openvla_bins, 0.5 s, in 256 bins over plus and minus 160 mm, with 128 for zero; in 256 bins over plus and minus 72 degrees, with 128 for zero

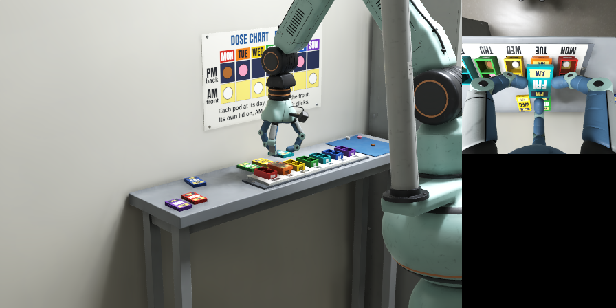R 128 -2 1816, 1 96 28, -99 6 -16, 40, tips 0 -28 133, 25 15 133, -23 14 133. Base. Camera 1416, -2 -96 -28

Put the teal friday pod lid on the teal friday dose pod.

196 112 182 128 128 128 45 128 128 128 128 128 128 128 128 128 128 128 128
